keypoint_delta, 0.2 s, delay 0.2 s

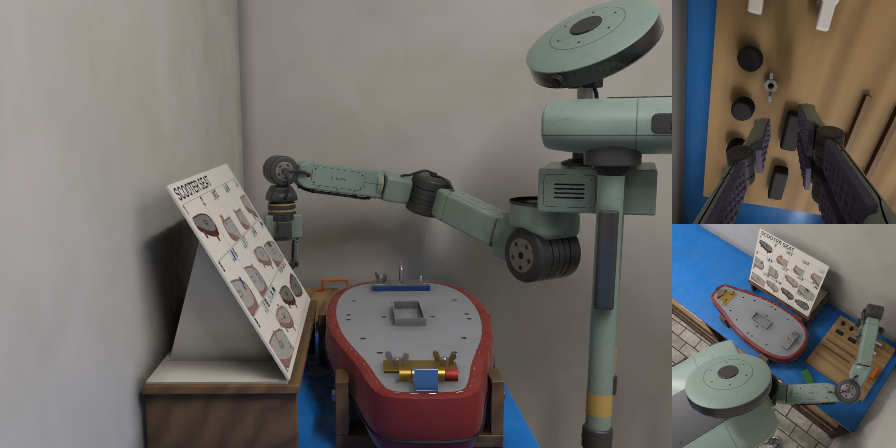R -125 366 1609, 1 100 -1, 98 -1 18, 23. Base. Camera 451, 0 15 99, 100 2 0

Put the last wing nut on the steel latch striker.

R482517522498499505499500501 B500500500
